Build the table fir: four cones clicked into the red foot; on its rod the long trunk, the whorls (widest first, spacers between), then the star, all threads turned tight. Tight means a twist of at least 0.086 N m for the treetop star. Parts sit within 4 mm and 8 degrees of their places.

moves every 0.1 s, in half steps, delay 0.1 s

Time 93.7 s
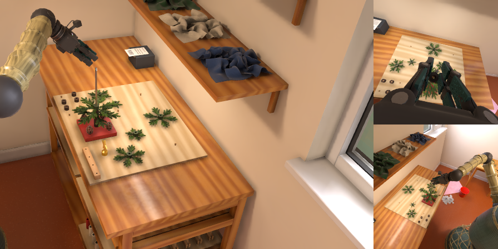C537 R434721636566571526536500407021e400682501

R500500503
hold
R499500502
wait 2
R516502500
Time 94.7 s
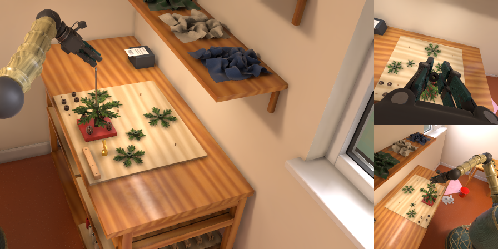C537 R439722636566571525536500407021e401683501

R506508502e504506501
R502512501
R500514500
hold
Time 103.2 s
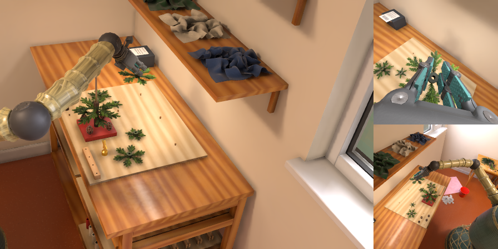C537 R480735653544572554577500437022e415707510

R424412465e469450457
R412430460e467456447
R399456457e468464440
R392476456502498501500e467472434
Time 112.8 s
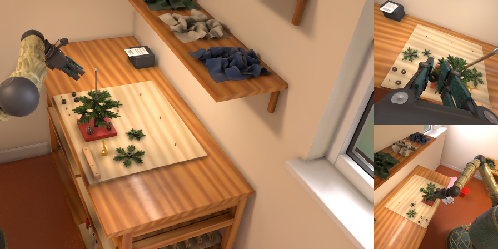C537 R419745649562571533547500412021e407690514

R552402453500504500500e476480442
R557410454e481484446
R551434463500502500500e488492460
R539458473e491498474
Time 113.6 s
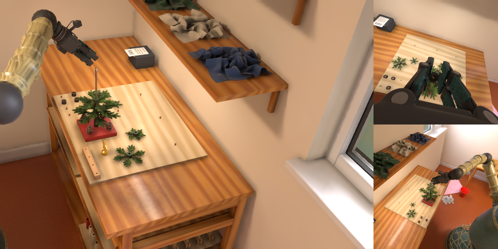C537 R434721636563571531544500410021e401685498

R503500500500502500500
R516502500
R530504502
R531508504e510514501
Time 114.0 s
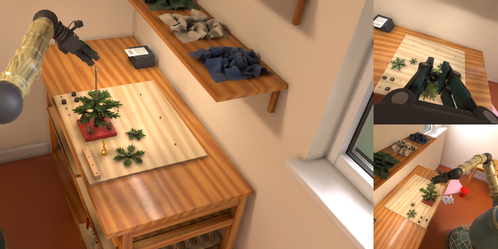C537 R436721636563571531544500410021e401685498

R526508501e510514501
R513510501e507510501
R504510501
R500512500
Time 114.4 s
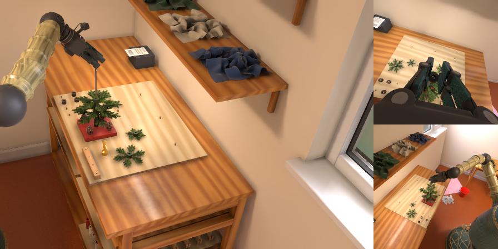C537 R441723636563571531544500410021e403687498

R500514500
R500510500
hold
hold
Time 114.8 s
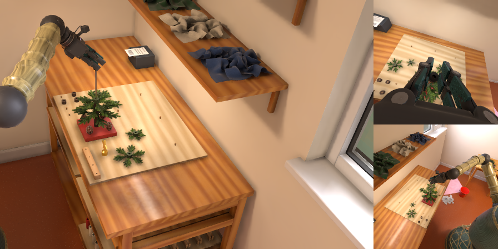C537 R441726636563571531544500410021e403688498

hold
R499532502
R499564502e516526500
R500586500e521538500
R498594499e523540501
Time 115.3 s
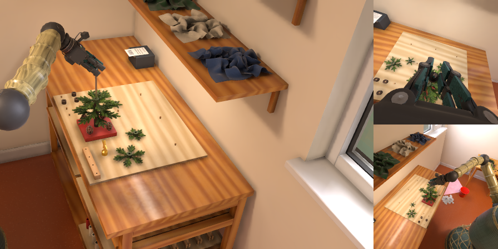C537 R441734636564571531544500410021e405690498

R497598500e523540504
R499596502e522540506
R500584500e519536506
R498562499e514528505
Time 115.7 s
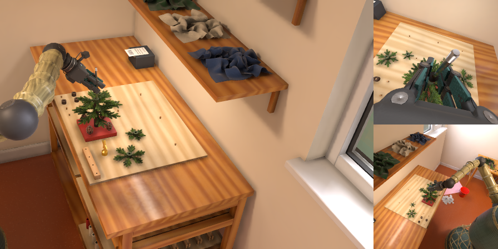C537 R441756636564571531544500410021e409699499

R497532500e509516502
R497510500
hold
hold
R500500500500500500515
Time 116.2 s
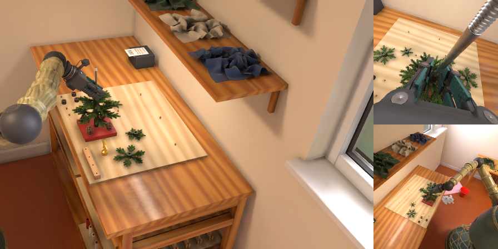C537 R441762636564571531544500410021e411703500

hold
hold
hold
hold
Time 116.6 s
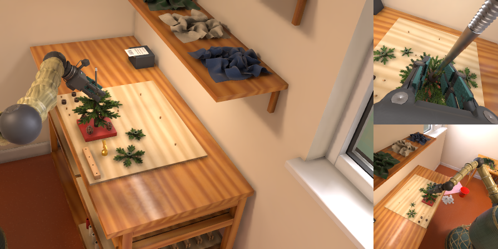C537 R441762636564571531544500410036e411703500

hold
R478476491
R456452480e480470477
R450448469500498500503e478474467
R461468463500494500500e480486453
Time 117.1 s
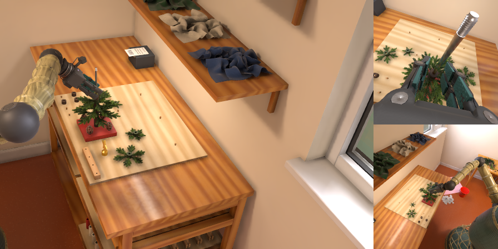C537 R437757634564571531544500410036e409700497

R485500444499488502500e484512425
R511522424499482502500e484538398
R544532414500484500500e480552389
R570536415500488500500e479556399
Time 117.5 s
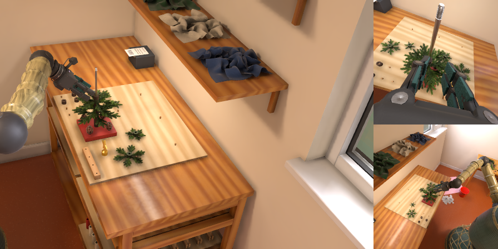C537 R433755622561571536551500414039e405702482

R583544427499492502500e483556419
R590550438499494502500e489554440
R589564453500494500500e497554460
R587574468501494498500e504554474
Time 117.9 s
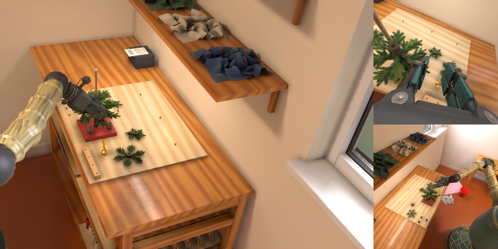C537 R450764606558571540557500418039e402714464

R586580477501494498500e509552487
R585582482500494500500e514552496
R582584482500494500500e516550503
R575584484e514546505
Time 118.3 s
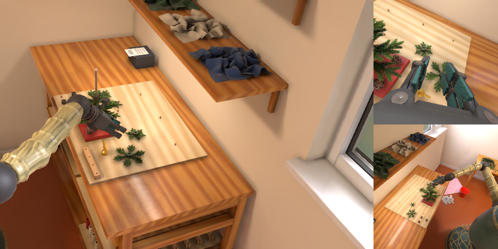C537 R469781600556571543561500421039e404725461

R552572490501498498500e512540505
R528558495e510534506
R511532499
hold
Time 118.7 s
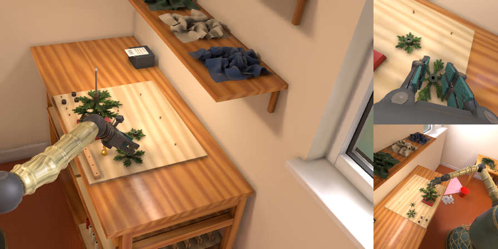C537 R482797597555571545563500422039e406734462

hold
hold
hold
hold
R500502500
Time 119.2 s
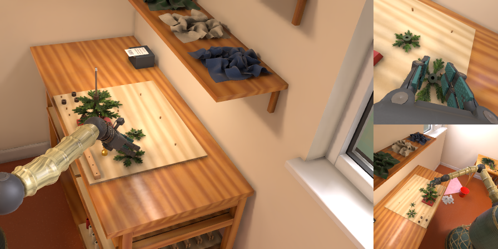C537 R482798597555571545563500422039e407735462

R502506501500498500500
R502510501
R500510503
R499510502
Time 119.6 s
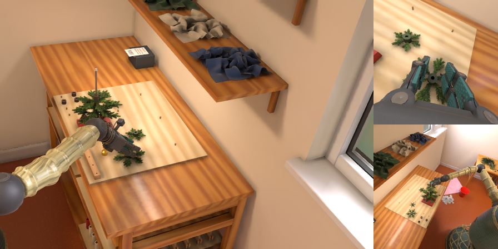C537 R482800597555571545563500423039e407735462

R500510500
hold
hold
R499500502
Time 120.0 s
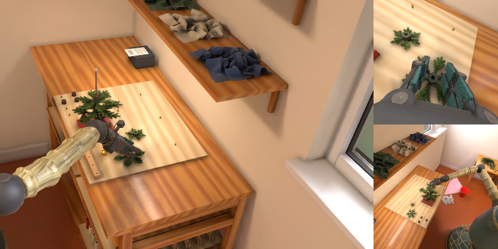C537 R482801597555571545563500423039e407736462

hold
R499500502498500499461
hold
hold
hold
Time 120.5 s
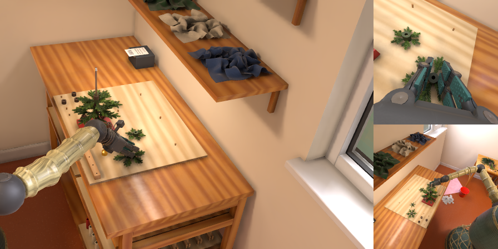C537 R482801598555571545563499423023e407736462

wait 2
R499466502
R497430503e493468499
R492400509e490456499
R485390517e490448505
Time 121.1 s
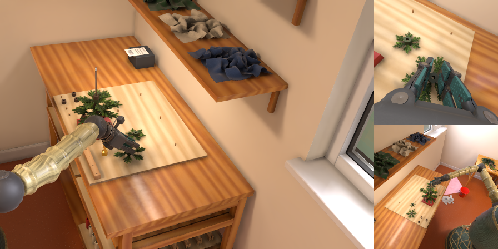C537 R482794598555570545563500423022e406732462

R478384526500502500500e492444512
R468386530e492444515
R462388531e490442515
R458390530e488442516
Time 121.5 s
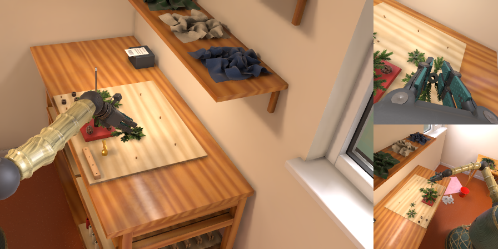C537 R477770602556570544563500422022e404721464

R452392527e487444515
R451394526500502500500e485444514
R452392524e484444515
R452392524e483446517
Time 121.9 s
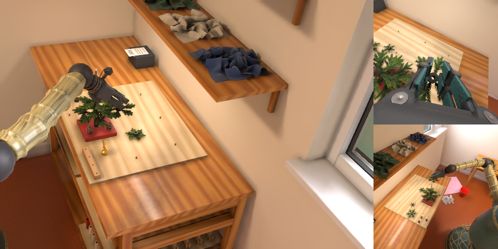C537 R467746608556570544562499422022e401708467

R449394527e483444522
R446402535e485444529
R437418551e488444540
R425442567e493450550
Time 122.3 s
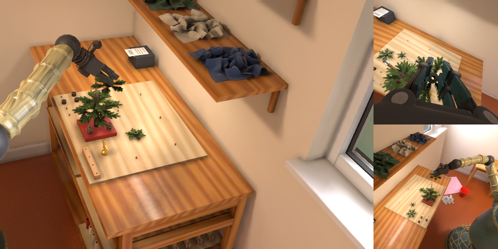C537 R456724614556570544562499422022e398696472

R420474576e499456558
R423498576500498500500e502464561
R440514562e505476549
R459518541e505488534
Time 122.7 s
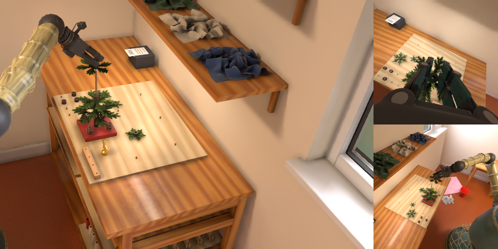C537 R439717629556570544562499422022e397686484

R480512520
hold
R499500502
hold
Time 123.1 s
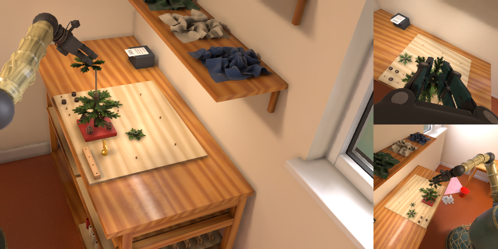C537 R433719634556570544563499422022e398684489

hold
hold
R499496502500500503500
R496492505
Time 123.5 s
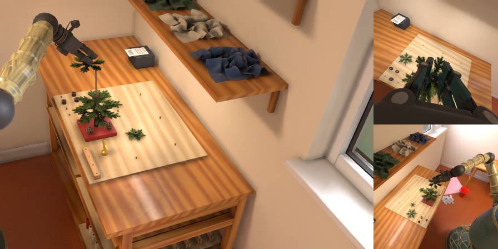C537 R433719634556570544563499422022e398684489

hold
hold
hold
R519502503
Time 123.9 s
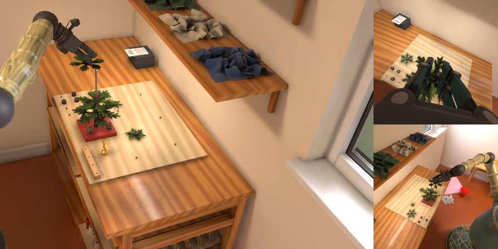C537 R433718635555571544563500422022e398684489

R537504506
R539508507e512514508
R529512507e513516506
R516512503500500497500
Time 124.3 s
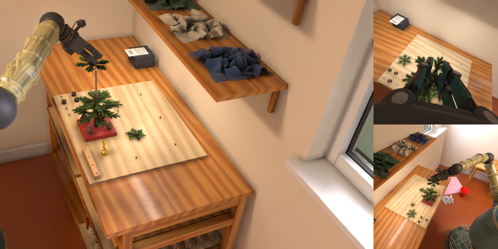C537 R439719636554571544563500422022e399685491

R506514502
R500514500
R500514500
R500510500
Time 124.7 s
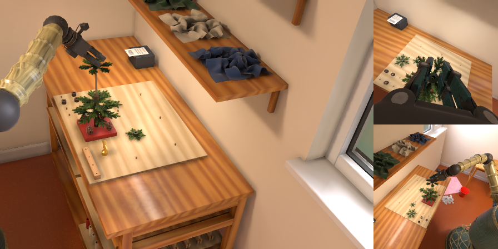C537 R441722636555571544563500422022e400687491

hold
hold
hold
R500526500
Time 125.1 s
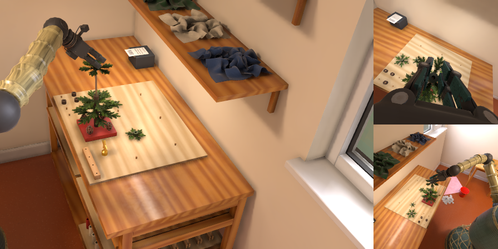C537 R441724636555571544563500422022e401687491

R500556500e514524496
R500578500e520534496
R500586500e520534499
R497588500e520534502
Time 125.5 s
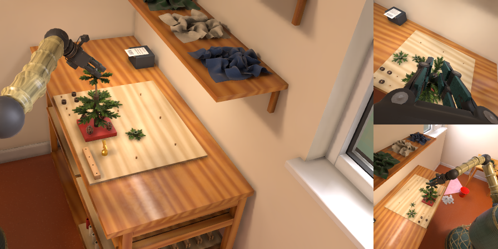C537 R441737636555571544563500422022e403691491

R497586500e520536502
R500574500e517530502
R499554502e513524503
R497526500e507512501
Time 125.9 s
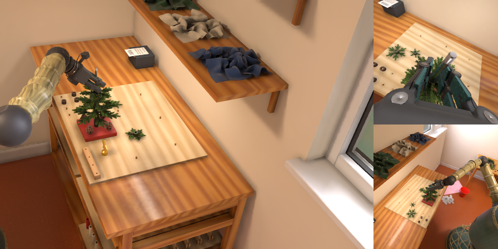C537 R441753636555571544563500422022e407699491

R497510500e501504498
hold
hold
R500500500500500500516
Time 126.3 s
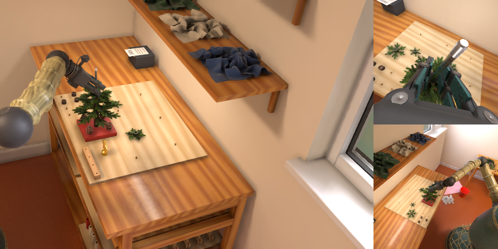C537 R441756636555571544563500422022e408700492

hold
hold
hold
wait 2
R481476486
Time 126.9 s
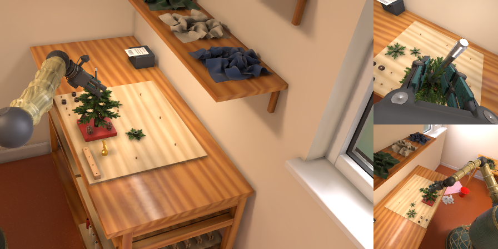C537 R441756636555571544563500422039e408700491

R461452471500500500497
R449448471e475470470
R442464484499502502500e482476487
R430496513499506502500e493474523
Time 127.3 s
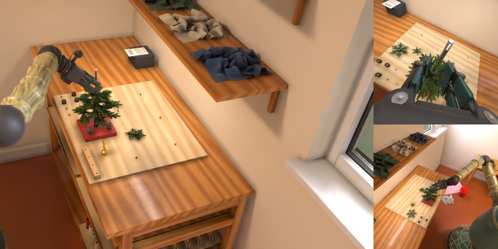C537 R434748631556570545563500422036e404695486

R415526539499510502500e505474563
R416548562499508502500e516480594
R428562575500506500500e521490612
R447570584500504500500e525506620
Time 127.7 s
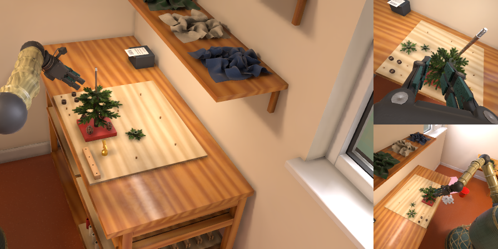C537 R417752638557571541559500419036e404690498

R462576589e525520623
R479580591500502500500e525530620
R492582591500504500500e522538618
R500582591500504500500e517546614
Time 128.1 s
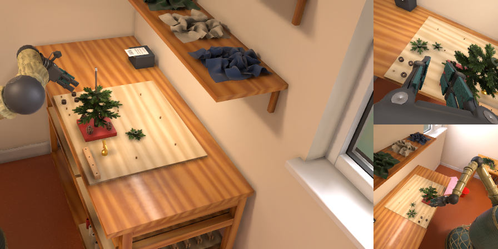C537 R409768657558571539556500417036e410694524

R503580591501504498500e513552610
R503580591501504498500e508552606
R501578584501504498500e503554599
R500572561e503552575
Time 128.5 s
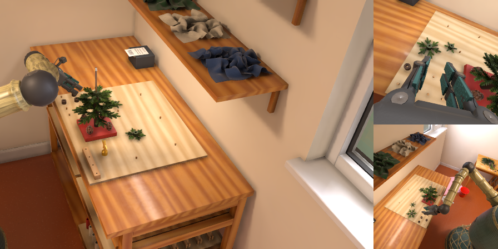C537 R409786677560571537553500415036e412704549

R499558534500502500500e503540545
R499532513
hold
hold
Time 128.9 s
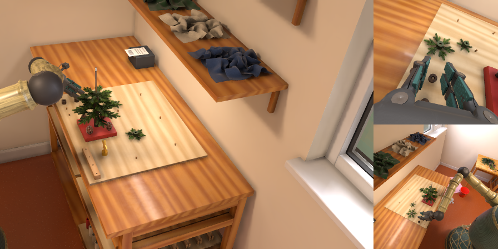C537 R409799686561571536551499414036e412713561

hold
hold
hold
R500502500
R503506500
